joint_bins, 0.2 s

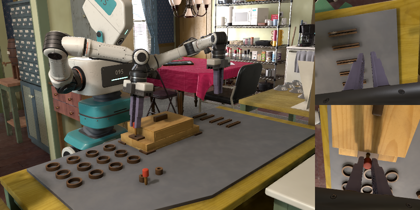R joints 131 29 -122 100 -61 85 -28, 442 -180 104, -1 -15 -99, 100 -9 0, 18. L joints 121 58 -105 89 106 -101 26, 471 360 138, 0 0 -100, 9 100 0, 16. Torso joints 283. Base. Camera 1308 -964 494, -66 70 -26, 73 68 -3

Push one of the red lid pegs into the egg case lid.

126 127 127 128 127 127 129 0 128 128 128 128 128 128 128 31 128 128 128 128
